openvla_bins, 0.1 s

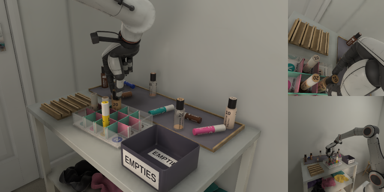R -98 -20 804, 0 92 40, -46 -36 81, 13, tips 21 42 176, 22 89 178, 9 64 89, -14 60 80, -31 59 72. Base. Camera 1200, 1 -92 -38

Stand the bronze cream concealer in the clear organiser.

128 123 127 128 128 127 51 128 126 128 128 130 128 128 127 131 128 127 131 128 127 130 128 128 128
